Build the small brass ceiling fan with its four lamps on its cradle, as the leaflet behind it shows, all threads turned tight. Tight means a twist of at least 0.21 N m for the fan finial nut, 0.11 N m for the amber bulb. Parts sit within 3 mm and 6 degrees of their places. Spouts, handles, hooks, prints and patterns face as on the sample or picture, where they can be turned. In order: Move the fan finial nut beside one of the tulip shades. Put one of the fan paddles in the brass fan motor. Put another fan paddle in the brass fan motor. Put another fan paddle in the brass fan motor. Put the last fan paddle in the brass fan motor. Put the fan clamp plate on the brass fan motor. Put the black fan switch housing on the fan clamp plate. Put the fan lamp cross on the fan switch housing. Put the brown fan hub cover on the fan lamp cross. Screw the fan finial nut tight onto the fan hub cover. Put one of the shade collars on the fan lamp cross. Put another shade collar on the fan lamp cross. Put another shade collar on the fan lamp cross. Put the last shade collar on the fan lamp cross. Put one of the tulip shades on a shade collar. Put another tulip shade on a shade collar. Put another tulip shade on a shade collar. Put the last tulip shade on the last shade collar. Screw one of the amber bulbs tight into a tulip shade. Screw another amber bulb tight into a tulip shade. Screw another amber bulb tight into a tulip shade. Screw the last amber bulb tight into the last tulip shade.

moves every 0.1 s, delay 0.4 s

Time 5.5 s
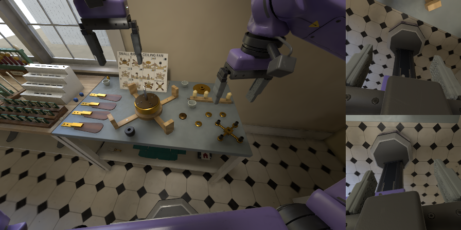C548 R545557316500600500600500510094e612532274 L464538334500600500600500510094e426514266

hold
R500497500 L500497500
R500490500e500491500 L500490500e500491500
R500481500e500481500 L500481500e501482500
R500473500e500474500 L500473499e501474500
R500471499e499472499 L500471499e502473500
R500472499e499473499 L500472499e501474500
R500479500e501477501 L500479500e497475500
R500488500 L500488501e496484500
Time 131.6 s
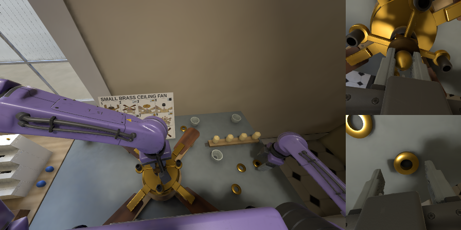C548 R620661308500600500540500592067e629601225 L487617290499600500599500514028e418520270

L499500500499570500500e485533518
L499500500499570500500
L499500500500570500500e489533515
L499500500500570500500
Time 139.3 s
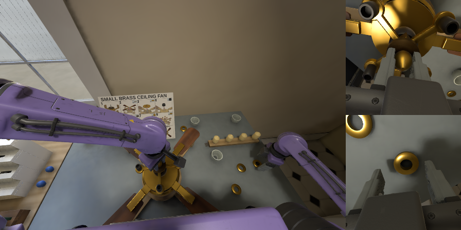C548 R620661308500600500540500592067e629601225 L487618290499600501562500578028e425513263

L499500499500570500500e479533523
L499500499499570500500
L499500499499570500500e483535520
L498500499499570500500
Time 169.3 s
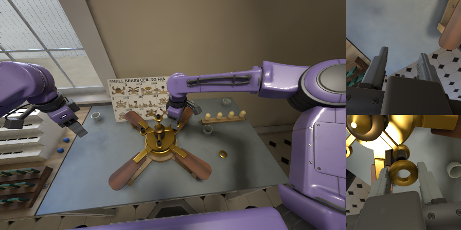C548 R505613336501600499540500592045e579536301 L412594313500600500578500437049e371560242

R499501501
R499504501
R498507501
R498511501
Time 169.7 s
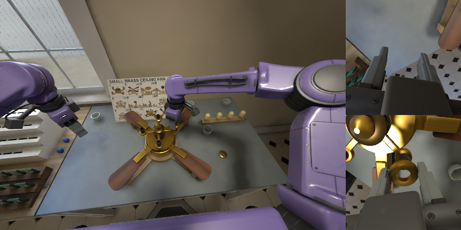C548 R504614336500600500540500592045e577537302 L412594313500600500578500437049e371560242

R499514501
R500517501
R500518500
R500517500
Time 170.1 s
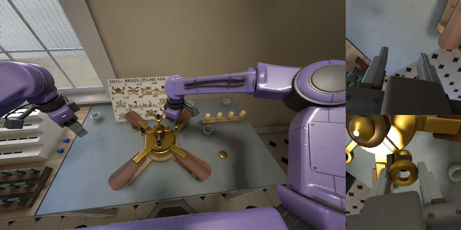C548 R504615336500600500540500592045e577537302 L412594313500600500578500437049e371560242

R500513500
R500508500
hold
hold
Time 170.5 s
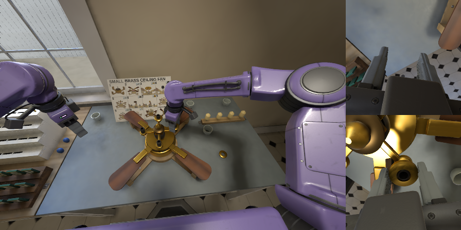C548 R503620336500600500540500592045e576539303 L412594313500600500578500437049e371560242

hold
R500500500500500500522
Re502503501
hold
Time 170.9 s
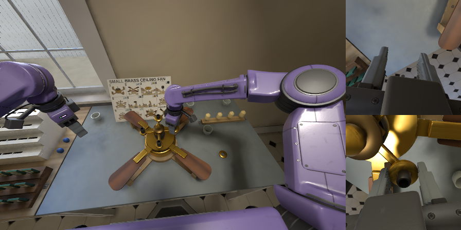C548 R503624336500600500540500592045e575540304 L412594313500600500578500437049e371560242

hold
hold
hold
R500499499
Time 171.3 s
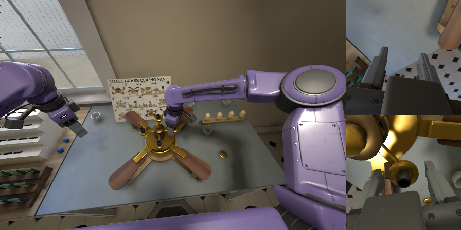C548 R503624336500600500540500592067e575540304 L412594313500600500578500437049e371560242

R500493499
R502485499
R509475498
R519471496
R534483493e534494486
R547502490e544502485
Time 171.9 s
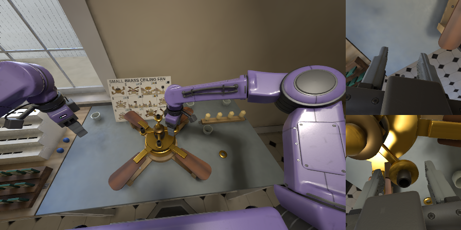C548 R503624336500600500540500592067e576541304 L412594313500600500578500437049e371560242

R557524488500500500500e551513486
R561537487e552519484
R562544487e551524482
R562545486e549527479
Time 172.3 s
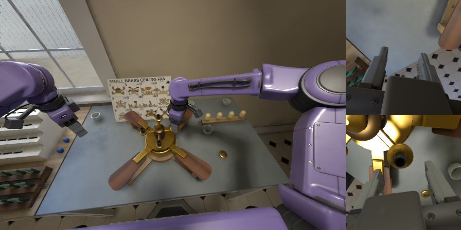C548 R509615335500600500540500592067e582537301 L412594313500600500578500437049e371560242

R561545486e547529476
R561544486e545532473
R561545486e542533469
R561544487e540535464
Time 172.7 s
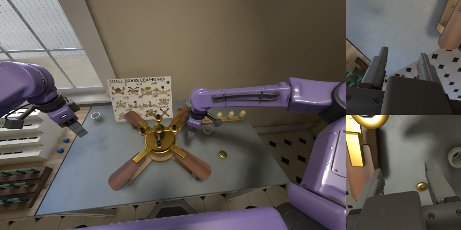C548 R529626331499600500540500592067e600543295 L412594313500600500578500437049e371560242

R560544487e536537461
R557541488e531537460
R546533490
R533524493
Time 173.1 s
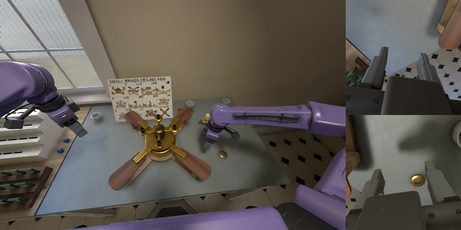C548 R551642327499600500540500592067e617554286 L412594313500600500578500437049e371560242

R518512497
R508505499
hold
hold
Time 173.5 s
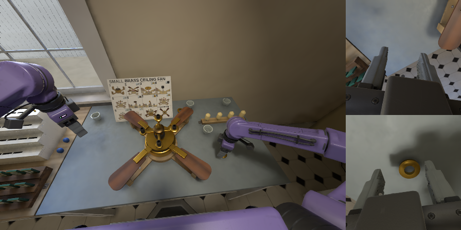C548 R571656322499600500540501592067e629566272 L412594313500600500578500437049e371560242

hold
R501505501
R501511502
R501519502
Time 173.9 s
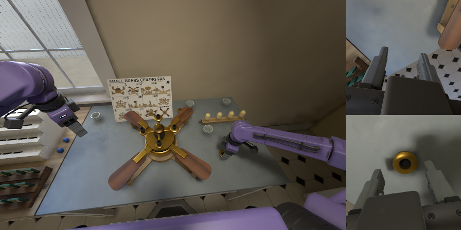C548 R575659321500600500540500592067e631569269 L412594313500600500578500437049e371560242

R501523501
R501520501
R500514500
hold
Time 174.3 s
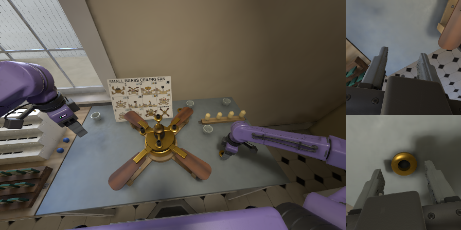C548 R576661322500600500540500592067e630569270 L412594313500600500578500437049e371560243

R500502500500500500460
R500500500500500500460
R500500500500500500460
R500500500500500500490
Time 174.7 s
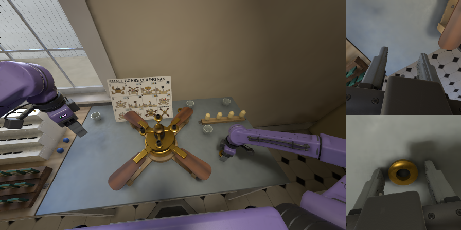C548 R576668322500600500540500592067e628568274 L412594313500600500578500437049e371560242

R500499500500500500490
R499493500500500500490
R496485500
R485473499
R471463499e495487507
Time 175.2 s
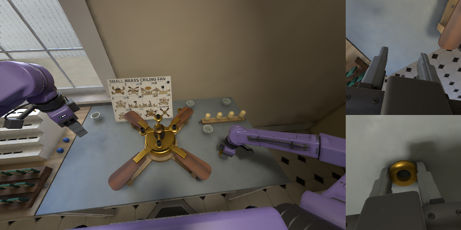C548 R576668322500600500540500592042e628568274 L412594313500600500578500437049e371560242

R455457499
R444455499
R438456497
R436456494e465464533
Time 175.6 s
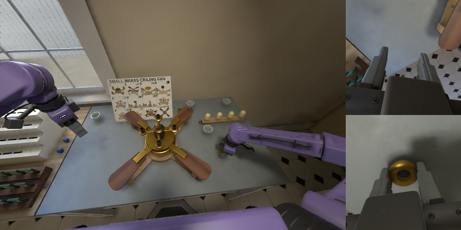C548 R573662322500600500540500592042e628567273 L412594313500600500578500437049e371560242

R436457491e461465530
R436457491e458466527
R435458492e453466525
R433459493e449468522
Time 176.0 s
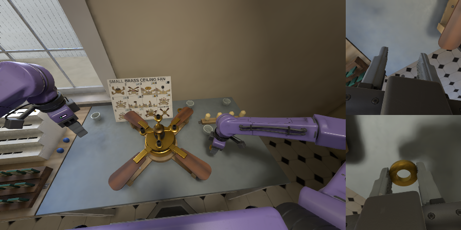C548 R554647321501600500540500592042e621558282 L412594313500600500578500437049e371560242

R432460494e447470518
R432460495e445473514
R432461495e445476510
R433463495e444480508
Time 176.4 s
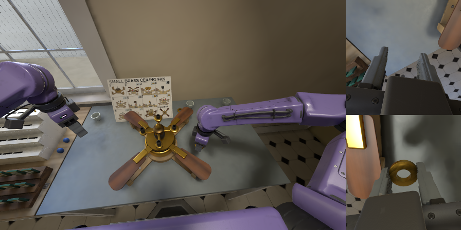C548 R531632318501600500540500592042e606545292 L412594313499600500578501437049e371560243

R435472495e445486507
R440483495e448493506
R455496496e460500506
R471503498
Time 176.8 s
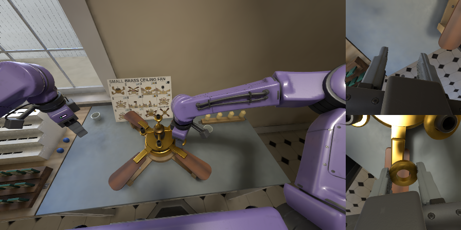C548 R508618316501600500540500592042e587535297 L412594313499600500578500437049e371560242

R487504500
hold
hold
hold
